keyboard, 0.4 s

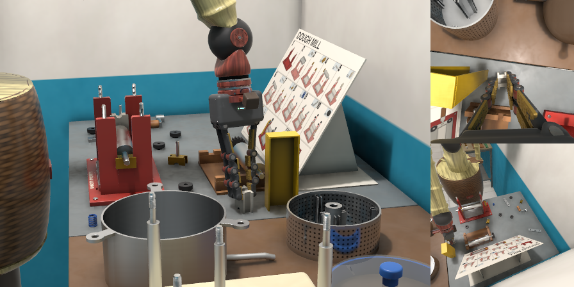R 47 478 1241, 8 98 -19, -93 0 -37, 20. Camera 523, 0 30 95, 100 1 0

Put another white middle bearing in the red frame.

> a22 r53 w7 e9 x9
